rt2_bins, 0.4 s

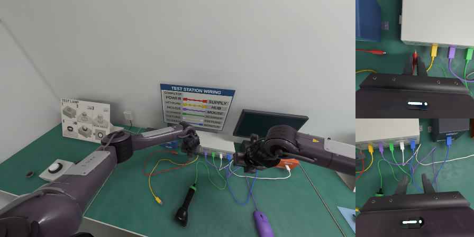R 494 -207 180, 35 0 -94, 0 -100 0, 36. L 598 35 51, 34 0 -94, 0 -100 1, 10. Base. Camera 140 18 708, 76 17 -63, 22 -98 0

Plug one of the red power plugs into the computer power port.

0 128 128 128 128 128 128 172 135 128 127 128 127 130 255 128 128 128
